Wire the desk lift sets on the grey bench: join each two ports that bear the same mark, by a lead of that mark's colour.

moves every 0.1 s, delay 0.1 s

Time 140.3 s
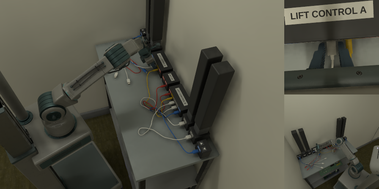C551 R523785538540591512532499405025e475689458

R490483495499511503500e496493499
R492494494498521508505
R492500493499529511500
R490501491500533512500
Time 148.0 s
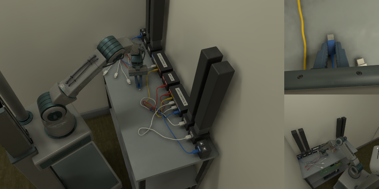C551 R499790499506591460401500485014e468680460

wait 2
R500490500
R500480501500498500500
R501476508500489500500e494489496
R504477517500478500500e494492499
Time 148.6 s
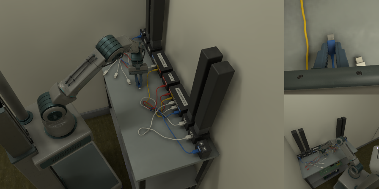C551 R499786499507591460401500483014e467678459

R507479527500470500500
R508480533500466500500
R508484537500464500500
R507489540500464499500e498503508
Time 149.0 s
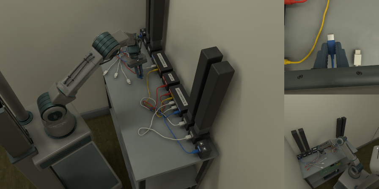C551 R501776510522591466417500445014e463675460

R505495542500464499500
R503499541500464499500
R501504541500464500500
R500508541501464500500e506512506
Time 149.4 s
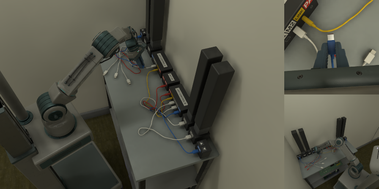C551 R504773528538591482458500409014e463677464

R503512540501464500500e510515504
R504516536501466500500e511518504
R505516529501471500500e511517502
R506514520501478499500e510515500
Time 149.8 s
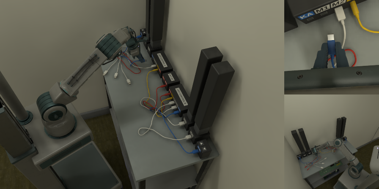C551 R504778545541591504510500401014e466683467

R505508509501488499500
hold
hold
R499499500
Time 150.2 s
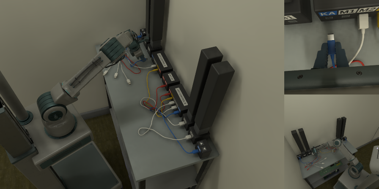C551 R506782550540591513531500405014e469687466

hold
R500500500
R506501502500500501500
R517502506499499501500
R520503507
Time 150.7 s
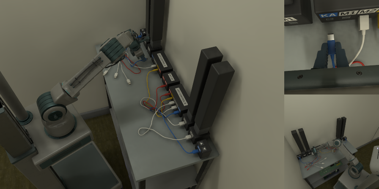C551 R508782551540591513531500405014e469688467

R514505504
R508504502
R506504502
R505502502
